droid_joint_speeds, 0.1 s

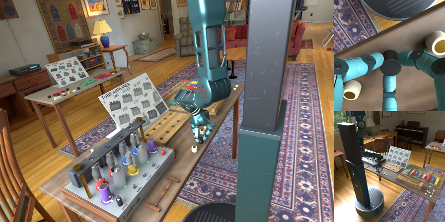R joints 35 -15 86 -37 -88 -62, 169 -145 29, 0 0 -100, 83 55 0, 23, tips 0 -17 152, 18 10 152, -18 10 152. Torso joints 842. Base. Camera -170 627 627, 50 -74 -45, -86 -50 -12

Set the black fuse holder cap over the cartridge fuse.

[-0.09, -0.07, 0.37, -0.02, -0.19, -0.24, 0.95, 0.000, 0.000, 0.000, 0.000, 0.000, 0.000, 0.000, 0.000, 0.000, 0.000, 0.000, 0.000, 0.00]
